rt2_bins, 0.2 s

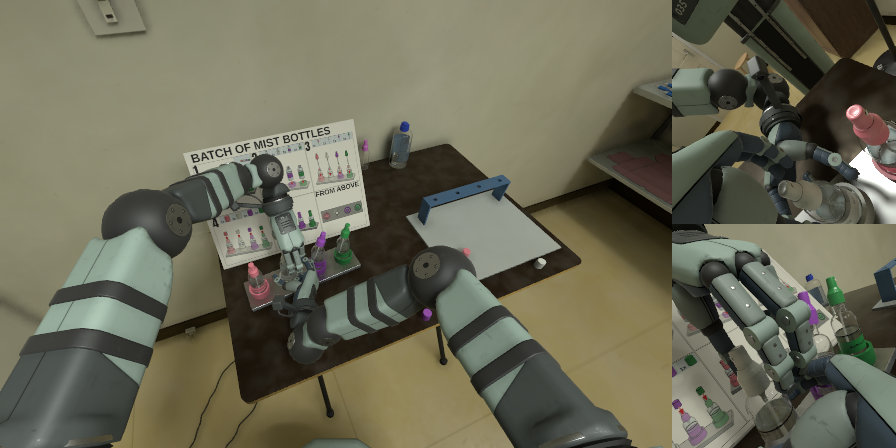R 531 117 57, 66 71 -25, 73 -68 0, 56, tips 12 5 104, 20 74 105, 5 74 105, -8 34 55. L 526 108 104, 1 0 -100, 88 48 1, 52, tips 13 -7 105, 20 -72 105, 5 -72 105, -9 -34 55. Base. Head 0 48. Camera 134 1 661, 67 0 -75, 0 -100 0

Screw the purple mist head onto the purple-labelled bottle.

0 128 128 128 128 128 128 78 128 128 128 128 128 128 128 128 128 128 128 128 128 128 128 128 128 128 89 128 128 128 128 128 128 128 128 128 128 128 128 128 128 128 128 128
